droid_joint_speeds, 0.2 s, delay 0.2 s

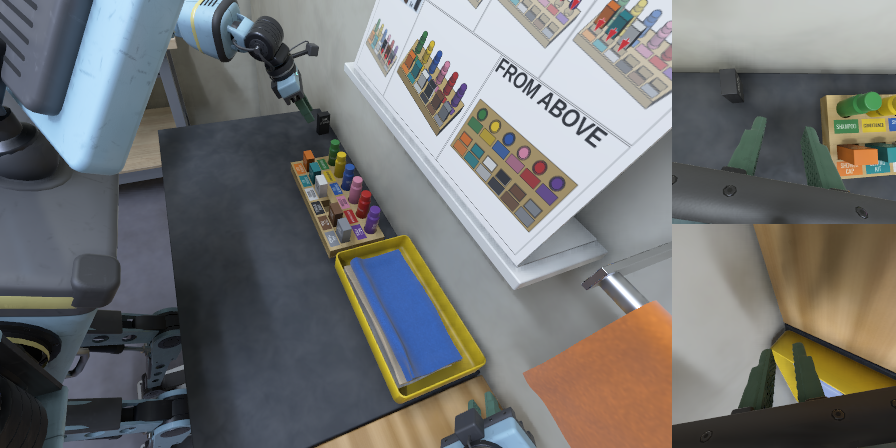R joints 117 69 -90 86 -64 37 -100, 656 -385 866, 62 49 -61, -71 0 -71, 20. L joints 149 64 -113 101 -90 61 25, 607 366 919, 47 -12 -87, -22 -97 1, 37. Torso joints 311. Base. Camera 348 -407 1440, 29 58 -77, 93 -35 9

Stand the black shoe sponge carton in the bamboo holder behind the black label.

[0.00, 0.00, 0.00, 0.00, 0.00, 0.00, 0.00, 0.82, -0.12, -0.21, -0.02, -0.47, -0.16, 0.02, 0.38, 0.66, 0.000, 0.000, 0.000, 0.00]
